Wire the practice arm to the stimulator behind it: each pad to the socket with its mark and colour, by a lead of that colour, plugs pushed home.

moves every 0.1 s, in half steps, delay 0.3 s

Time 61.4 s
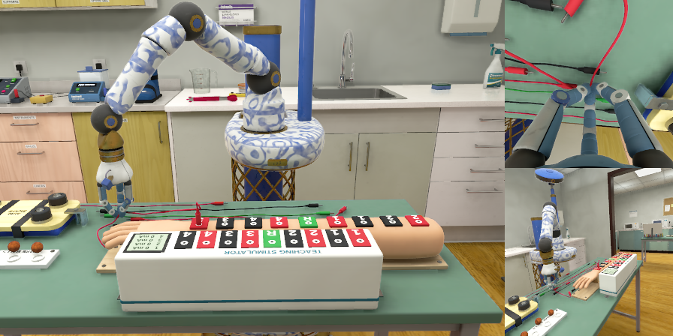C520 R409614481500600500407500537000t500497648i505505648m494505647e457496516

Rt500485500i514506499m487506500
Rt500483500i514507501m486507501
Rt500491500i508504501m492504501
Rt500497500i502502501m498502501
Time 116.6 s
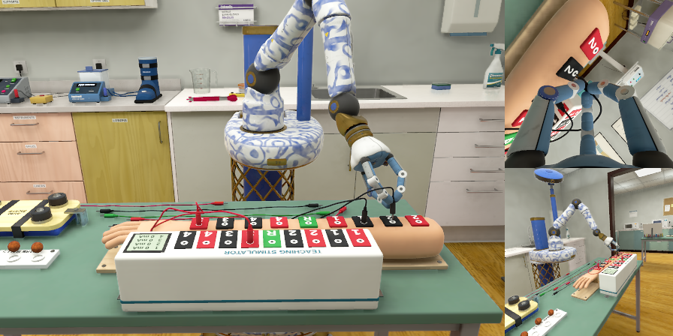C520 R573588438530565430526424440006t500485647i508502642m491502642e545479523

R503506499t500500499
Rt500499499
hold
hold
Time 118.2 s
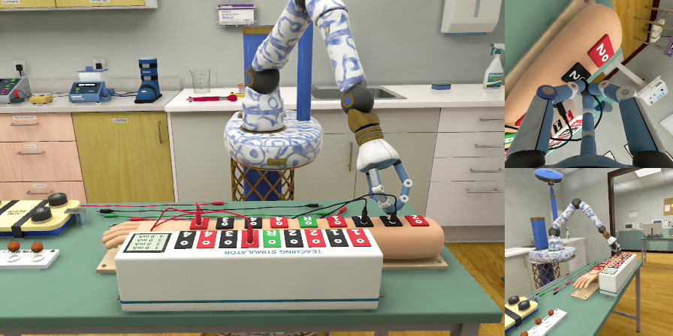C520 R573592436519586453534449421007t500485646i508504642m490504643e536480516

R501508503t500496500i501502501m499502501
R502504501t500495501i512507505m491507505
R503500499i514508506m489508506
Rm489507505
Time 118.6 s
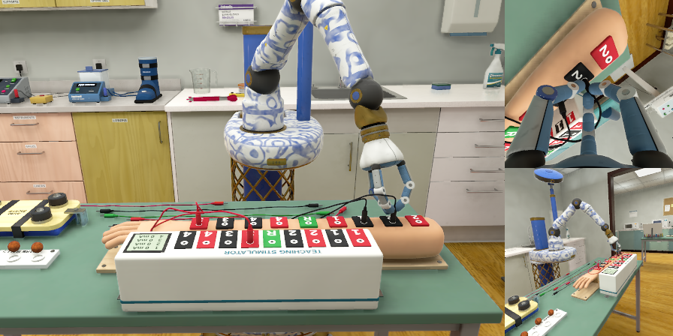C520 R573592437518588457535453419008t500485646i508504642m490505643e535481515

R498496499502500501500i502501501m496502501
R497492501i498499499m502499499
R499480502i497498499
R498468506m503498499
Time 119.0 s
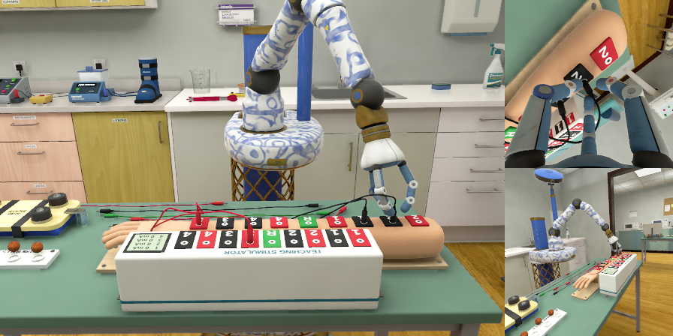C520 R573592437518589458535454418029t500480647i520512648m480512648e534481515

R489450510502498501500
R476440516506492502500
R446446525515480506500
R414460533523468512500
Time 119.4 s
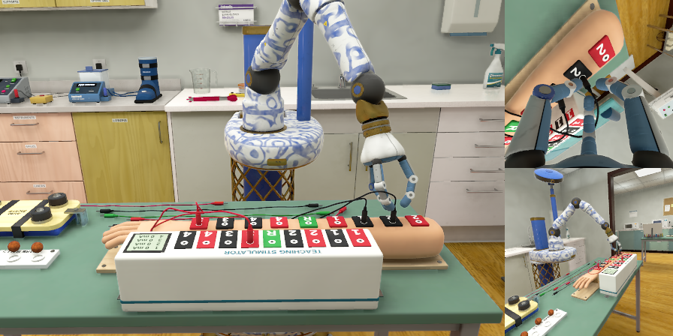C520 R573587438517589458535455418025t500480647i518510647m482510647e531477518

R399476533528460516500
R400490531527458518500
R399500526525458522500e458504491
R399506526525458524500
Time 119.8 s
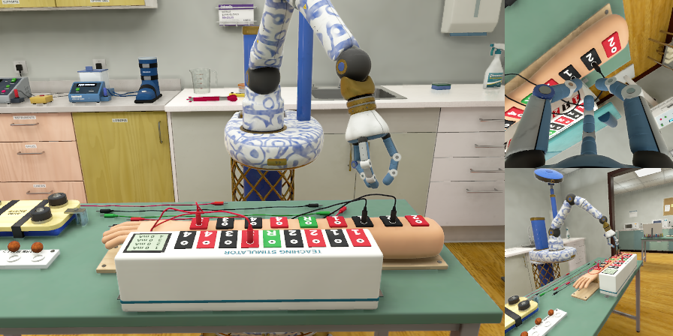C520 R556577445517595475556470422024t500480647i517510647m483510647e514472519

R400510525524458526500
R398516524520458528500
R399520522518460529500
R400522520517460531500
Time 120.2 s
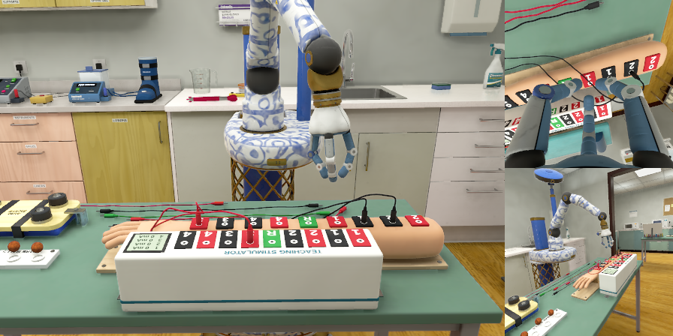C520 R537577450507600494578491438024t500480647i517510647m483510647e507472518

R401526518514458532500
R399528517512458533500
R398530519507458534500
R399534517505458535500
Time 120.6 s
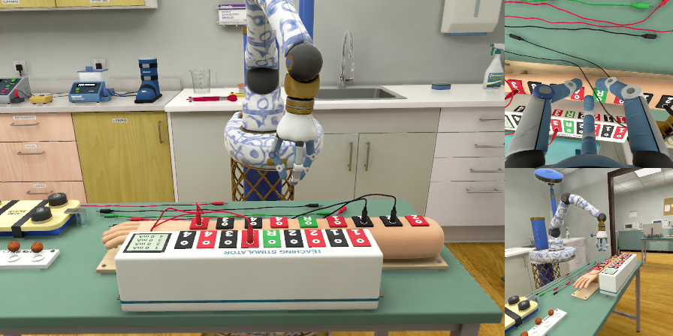C520 R515581455486599506592515464024t500480647i517510647m483510647e504474516

R400536516502458536500
R398540515500458535500
R396544514498458536500
R396548514494458534500
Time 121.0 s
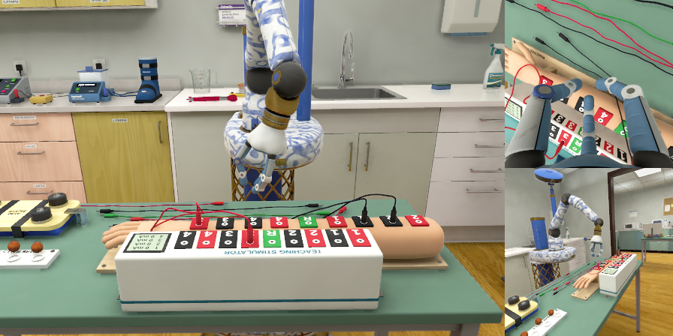C520 R493587459461592502592539494024t500480647i517510647m483510647e505475515

R398554515492460534500e522528470
R400558514491462531500e514542458
R415560509492468523500
R435560505496478515500
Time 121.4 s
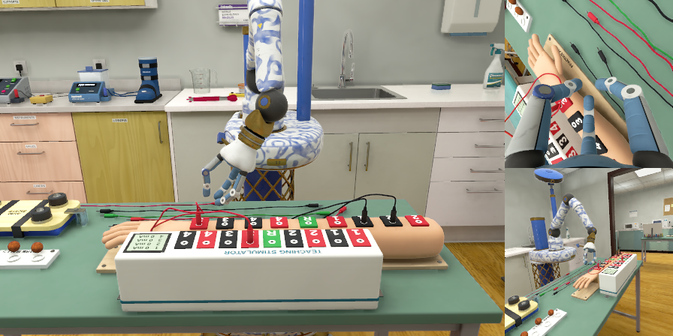C520 R469597461441579485577561519024t500480647i517510647m483510647e508479511

R459554500497488507500
R476546496
R486534496
R491522496
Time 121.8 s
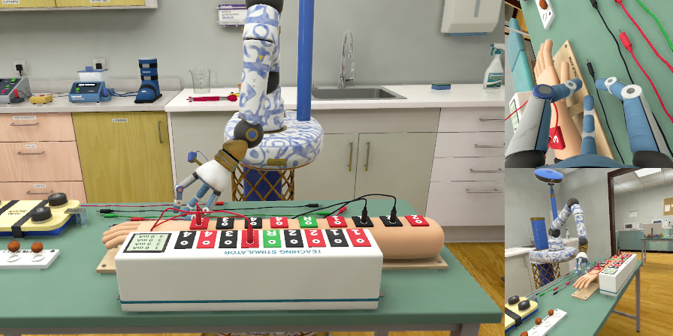C520 R452610461434569469562573530024t500480647i517510647m483510647e505489501

hold
hold
hold
R499500497
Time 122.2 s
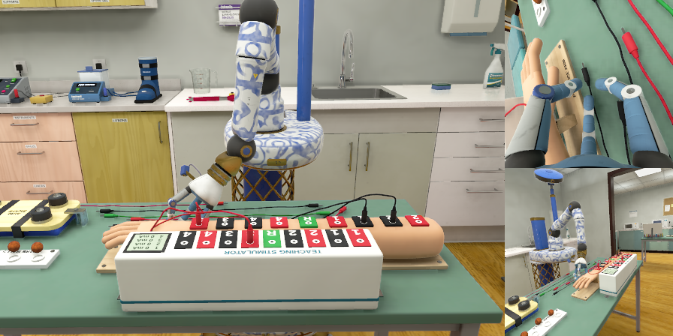C520 R450615460434568468562573530024t500480647i517510647m483510647e503494498

R496500494499500502500
R492500492
R492500492500502500500
R492500492
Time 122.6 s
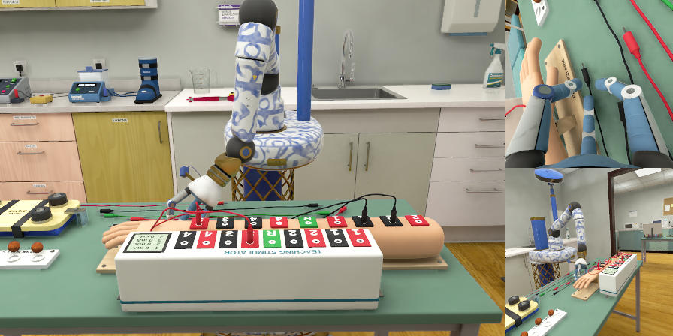C520 R449615460434568468561573530024t500480647i517510647m483510647e503494498

R493500491
R493502491
R492502492
R492500492500502500500
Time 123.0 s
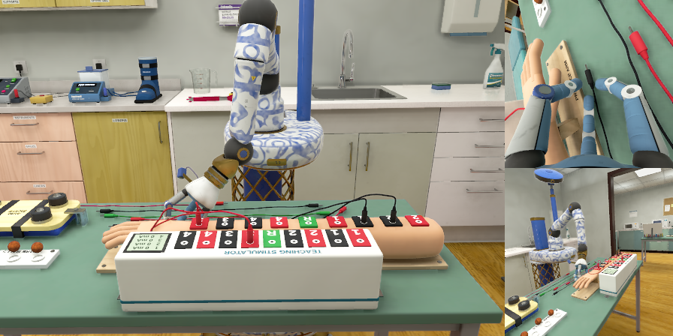C520 R448615458434568468561573529024t500480647i517510647m483510647e503495497

R492500492
R493504495
R492506499
R491506501
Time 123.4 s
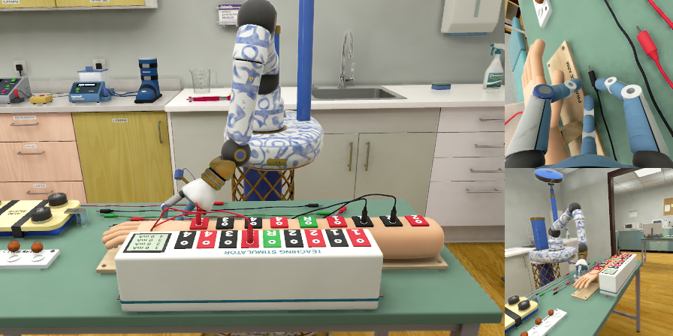C520 R446615456434568469562573529024t500480647i517510647m483510647e503496497

R490506502
R495508502
R498510499
R500510500
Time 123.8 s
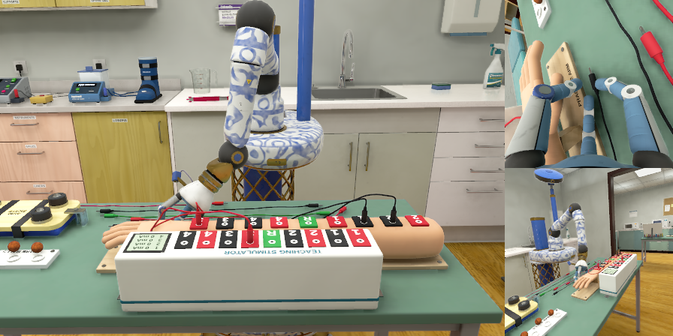C520 R444617456434568469562573529024t500480647i517510647m483510647e501498496

R500510500
R500500500i500501500
hold
Ri500502500m499502500
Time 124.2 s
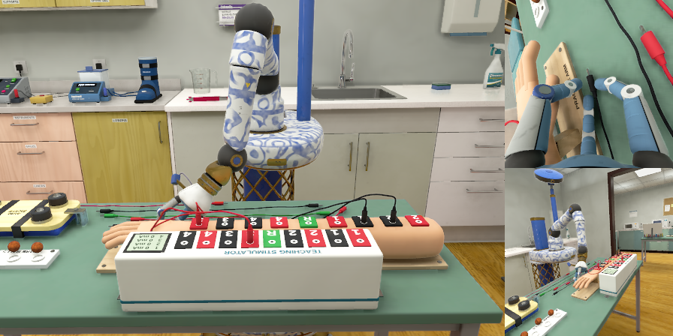C520 R444619456433568469562573529022t500480647i517508646m483508646e501499495

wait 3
R501502503i501502501m499502501
R500506504
R500510504
R499512502i502503501
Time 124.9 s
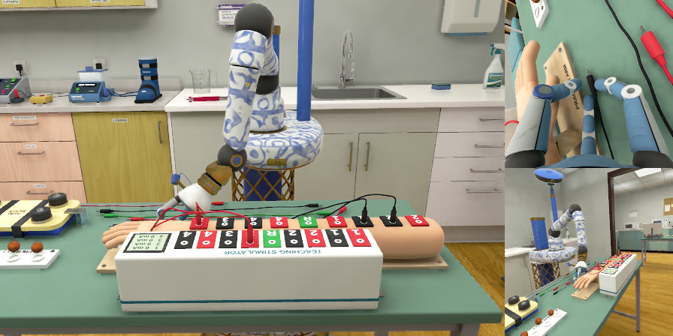C520 R444618456433568469562573529023t500480647i517509646m483509646e501499496

R499512502
Ri503506502m500506502
Ri503508502
Rm500508503
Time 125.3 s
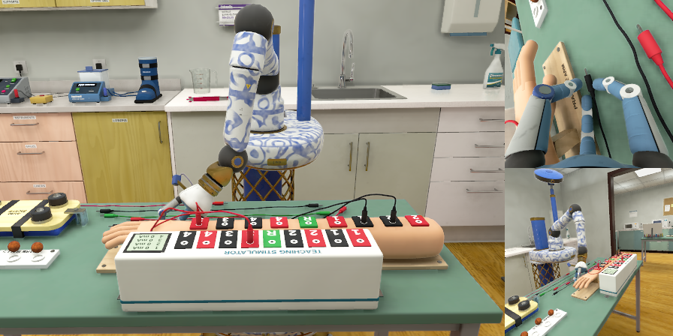C520 R444619456433568469561574528021t500480647i516506645m482506645e500500495

Rt500505500i493500501m508500501
Ri487496493m513497494
Rm512498494
Ri494500497m505501498
Rm503504501
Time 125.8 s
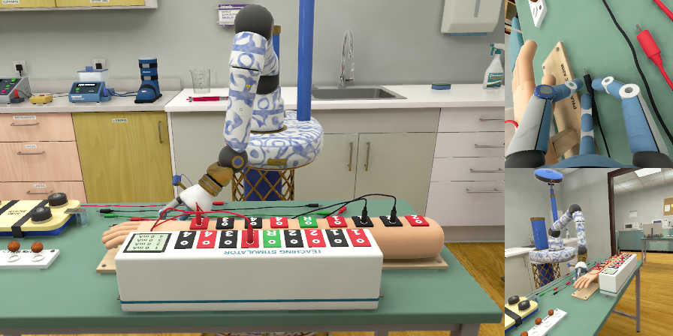C520 R444620457434568469562573529011t500483647i511503644m488503645e500500495

hold
Ri495500499m503504501
Rm501504501
Ri496500499m501505501
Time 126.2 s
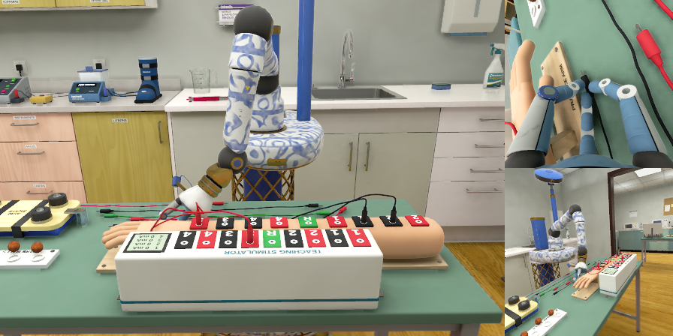C520 R444620457434568469562573529009t500485647i510503643m489502644e500500495

Rm500505501
Ri497499499m499505501
Rm499505502
Ri498499500m498505502
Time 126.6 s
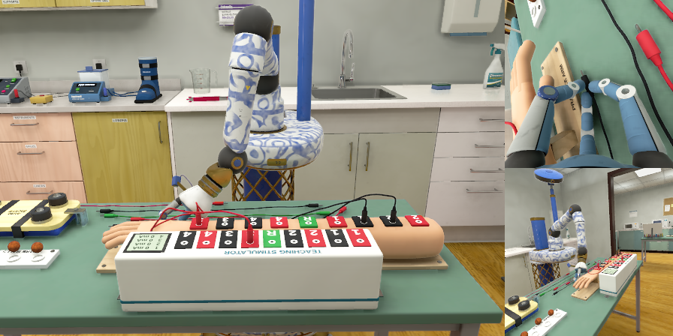C520 R444620457434568469562573529009t500485647i510503644m489502644e500500495

hold
Ri499499500m497505503
Ri487497493m513497493
Ri486498493m514497493
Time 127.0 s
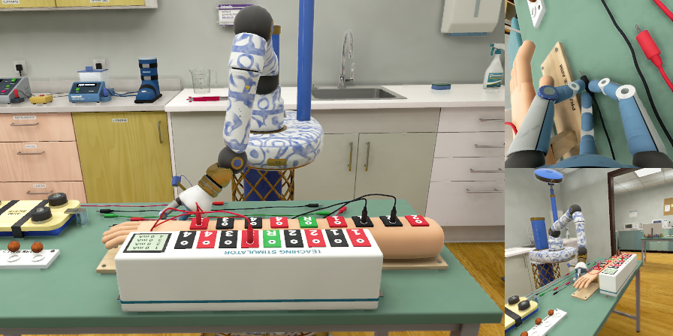C520 R444620457434568469562573529009t500485647i511502644m488502644e500500495

Rm513498493
Rt500500499i488500494m512499494
hold
hold
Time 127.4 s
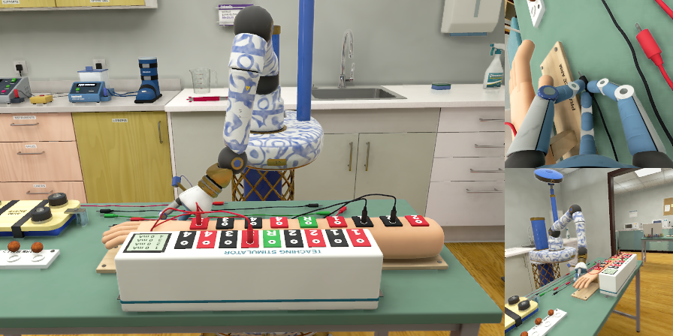C520 R444620457434568469562573529007t500485647i509501643m490501643e500500495

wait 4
R499488508
R500474520
R504456530501504498500
R513442536502510496500
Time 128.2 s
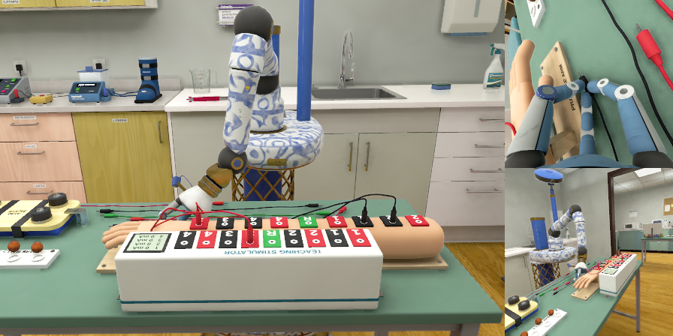C520 R444619457434568469562573529007t500485646i509501643m490501643e500499495

R534430528504524491500
R556424511505538483500e526430555
R570428495505546478500e498442551
R571438487505548474500
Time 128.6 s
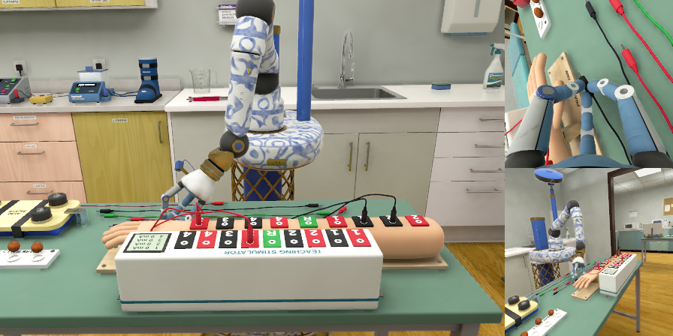C520 R447608464434571476566571524007t500485646i509501643m490502643e504487503

R574444480503548473500
R575446473501546472500
R574448469499546471500
R571450465496546470500
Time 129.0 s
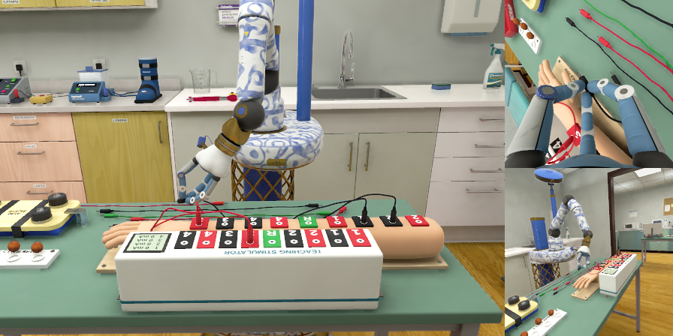C520 R463594463443582499582557500007t500485646i509501643m490502643e502478512

R571452461493546471500
R570454458491546470500
R571458457488546471500
R570460454486544472500
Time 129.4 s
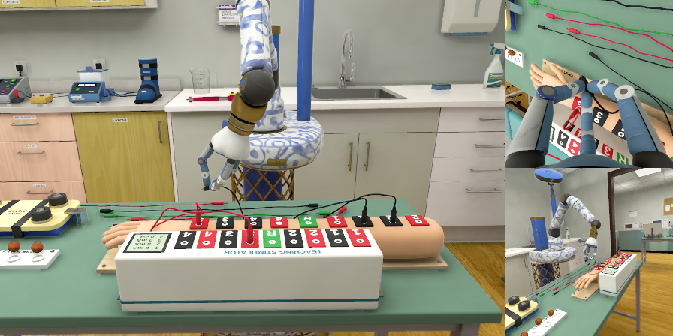C520 R481582456466593513586536465007t500485646i509501643m490502643e500477513

R571462452481542472500
R569466451480542472500
R568468449477542473500
R569470447472540473500
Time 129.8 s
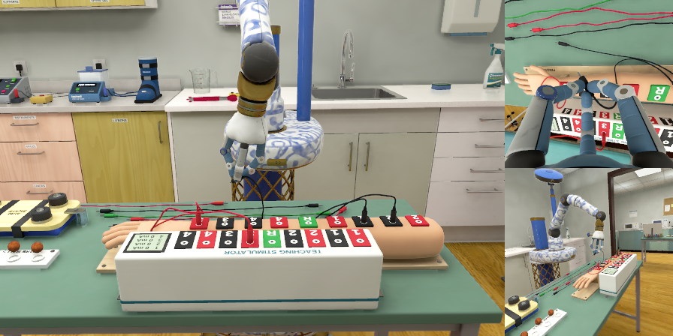C520 R495575447486599510578517439007t500485646i509501643m490502643e499477513

R569472447469538476500
R566476443466536477500
R565480441462534477500
R565484441459532478500
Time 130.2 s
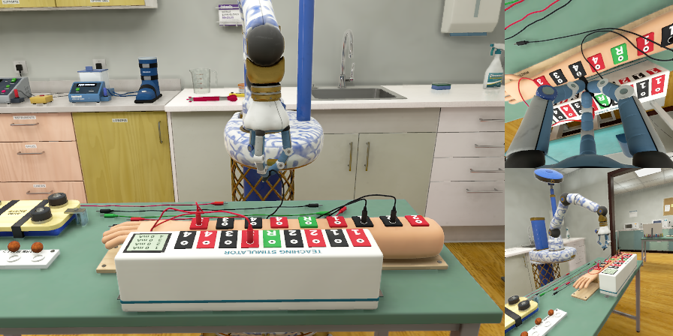C520 R510569436505600492557490418007t500485646i509501643m490502643e500475515

R562488442459530480500
R562492442456526481500
R558498440452524484500
R554506440452522486500
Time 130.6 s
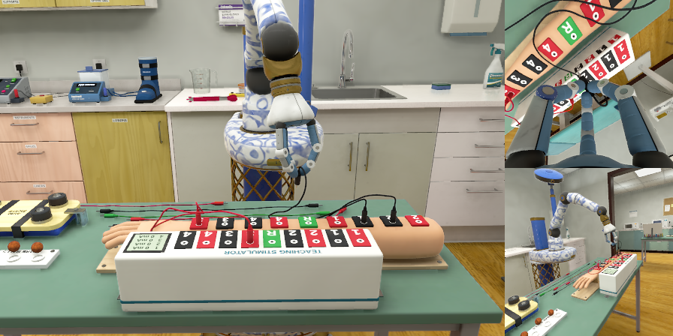C520 R526566421514590458531456416007t500485646i509501643m490502643e504473518

R547522451457516488500
R536536461465510491500
R518544477477506497500
R506546492
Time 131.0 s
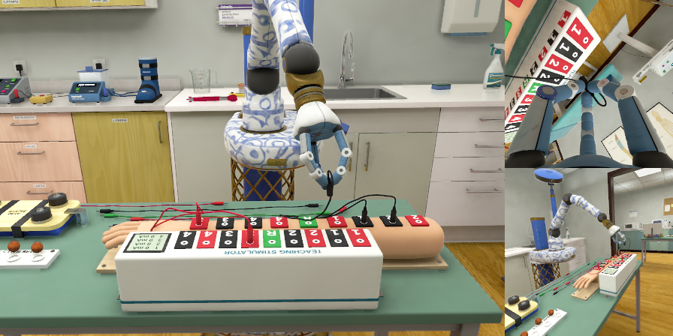C520 R536567409515573433516432429007t500485646i509501643m490502643e513474516

R501536498
R500522500498500499500
R499512502
hold
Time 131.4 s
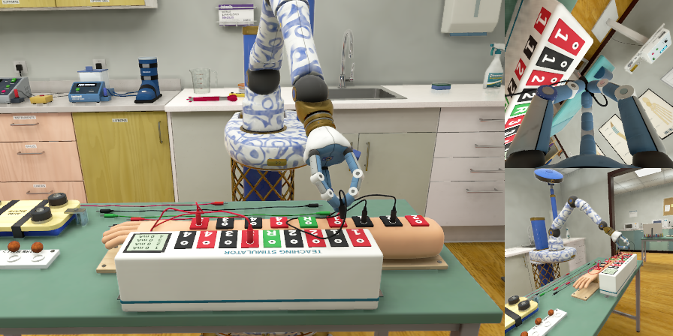C520 R538576406514566426513425435007t500485646i509501643m490502643e518480511

hold
hold
R498506504
R496514509
R493518510
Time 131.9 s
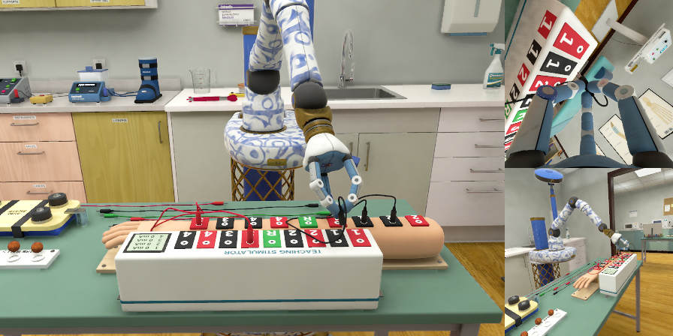C520 R538578406514565426513424436007t500485646i509501643m490502643e518480510

R494516508
R495514502
R495510496
R496508494
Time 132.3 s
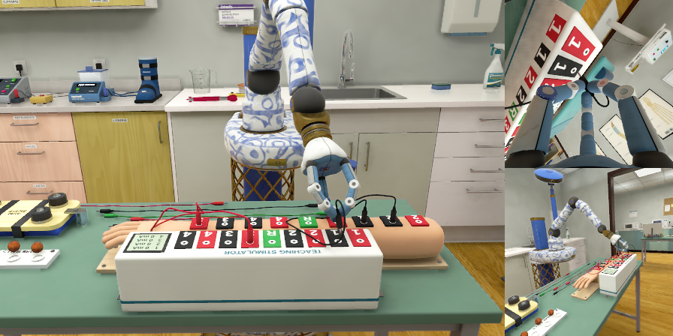C520 R537581408514565426513424436007t500485646i509501643m490502643e518481509

R498508495
R504508495
R510508498
R509508499
